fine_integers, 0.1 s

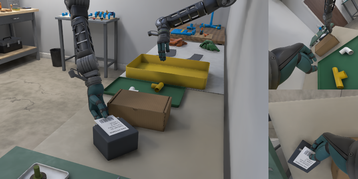R 292 -227 878, 88 39 -26, -24 -11 -96, 7, tips 15 35 125, 24 56 126, 6 59 125, -10 40 66. L -115 108 976, 40 7 -91, -87 34 -36, 14, tips 15 -32 124, 24 -62 125, 6 -61 125, -10 -41 66. Base. Camera 1060 -271 1330, -90 18 -40, 18 98 4
29167,-22724,87763,-16051,10448,-7971,745,1531,3510,12485,2423,5608,12589,585,5902,12534,-1024,4044,6576,-11507,10799,97626,-15948,22413,-2547,1417,1507,-3227,12433,2395,-6159,12521,587,-6129,12483,-997,-4057,6587,0,0,0

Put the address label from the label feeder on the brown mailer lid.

29146,-22748,87763,-16052,10450,-7972,0,1532,4107,12485,2419,5094,12584,585,5401,12534,-1026,4053,6513,-11486,10753,97601,-15948,22412,-2551,1447,1527,-3152,12425,2395,-6142,12516,585,-6139,12487,-998,-4056,6596,8,-10,-1
